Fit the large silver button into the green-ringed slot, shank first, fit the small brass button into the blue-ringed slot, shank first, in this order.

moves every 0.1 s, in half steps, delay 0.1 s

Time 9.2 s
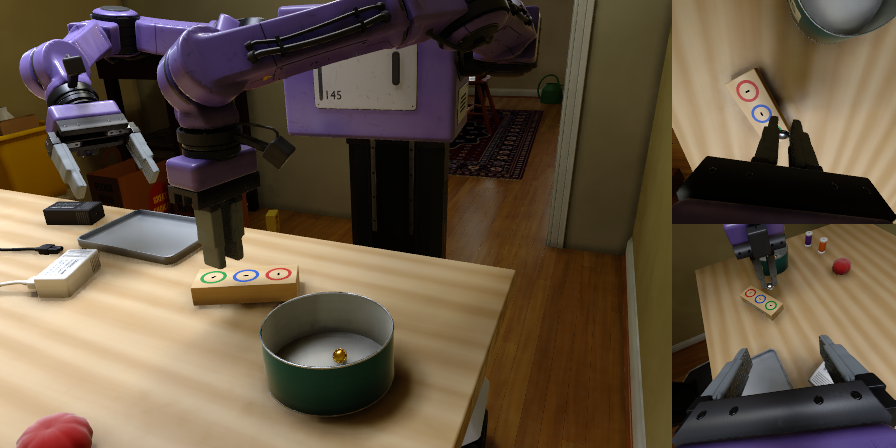C523 R423553422551566445431494428094e389506535 L463569391497600500443499418018e540501425

hold
L497502504500498500500
hold
hold
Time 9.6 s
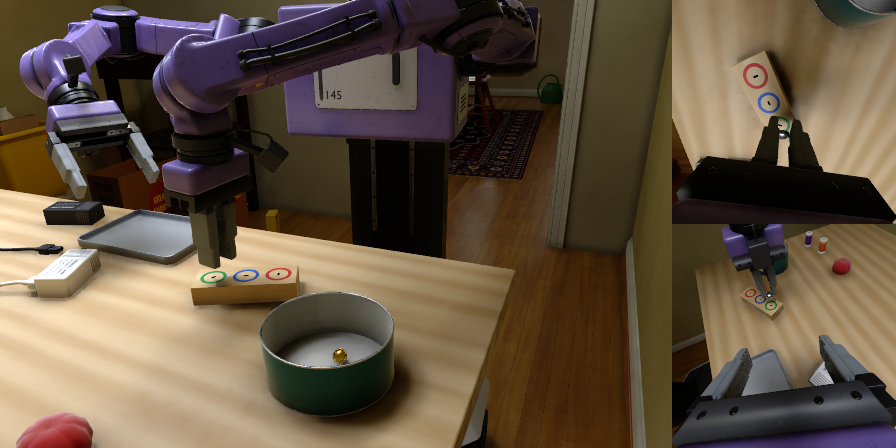C523 R423553422551566445431494428094e389506535 L461570394496600502447500415018e539502426

hold
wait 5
L497512506
L494524510
L491532514
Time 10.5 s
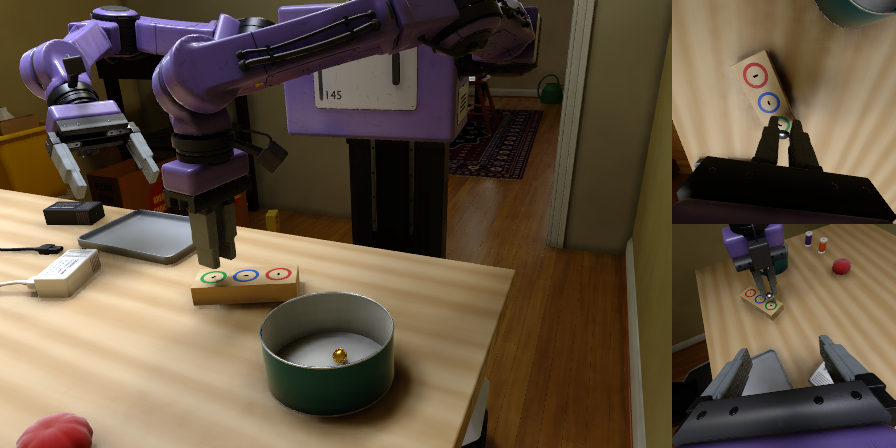C523 R423553422551566445431494428094e389507535 L461571394496600502447500415018e539502426

L491532514
L494526510
L498520505
hold
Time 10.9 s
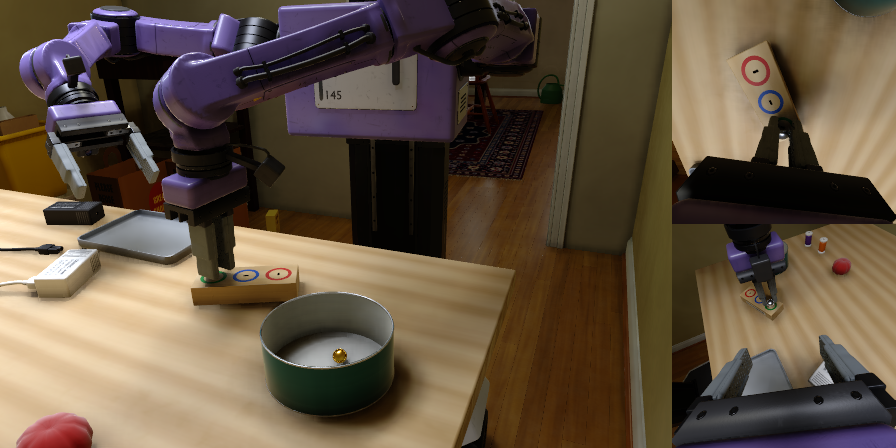C523 R423553422551566445431494428094e389507535 L460575396497600502447500415018e538504426

L502508499
L504504498
L504504495
hold
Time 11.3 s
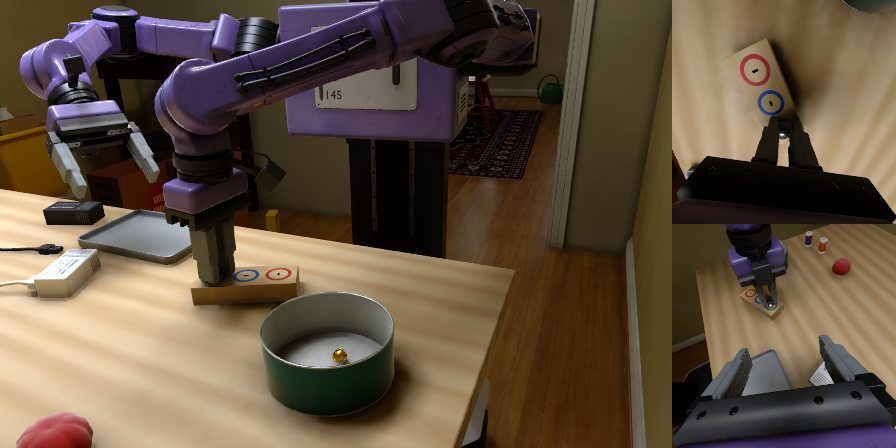C523 R423553422551566445431494428094e389506535 L459577397496600502447499415018e538505426

L504506498
L502506499
L500504500500500500510
hold
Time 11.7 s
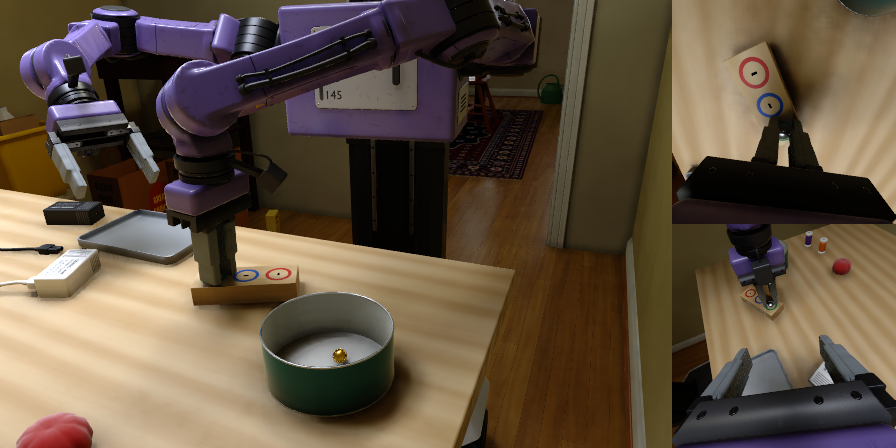C523 R423553422551566445431494428094e389506535 L460577396496600502447499415018e538505426

L500502500
hold
hold
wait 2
L500486500
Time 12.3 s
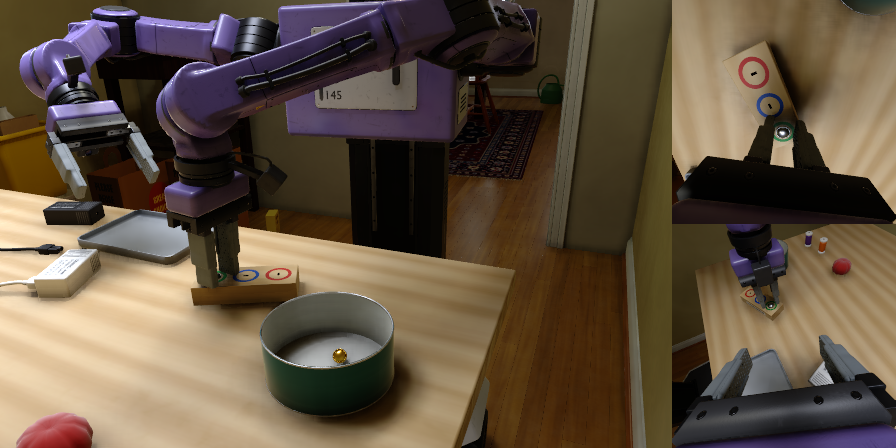C523 R423553422551566445431494428094e389507535 L460577396496600502447500415028e538505426

L500474500
L500474500
hold
hold
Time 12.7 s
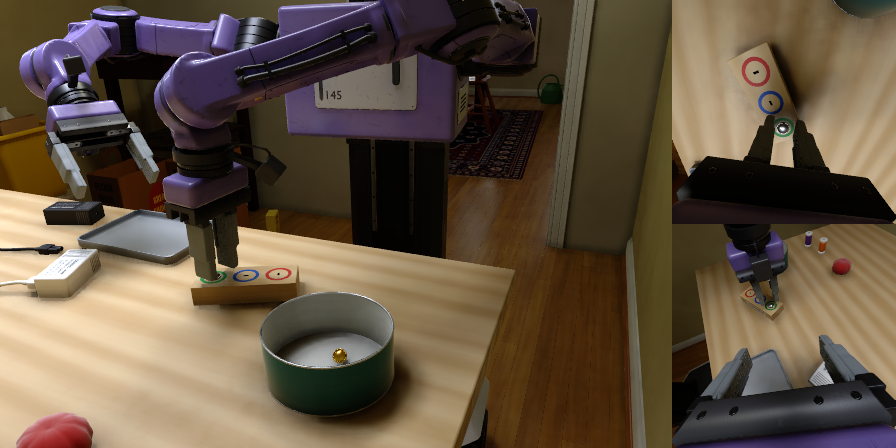C523 R423553422551566445431494428094e389506535 L460575396496600502447500415028e539504426

hold
L500498500
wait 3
L515482485500512500500
L531464468501526502500
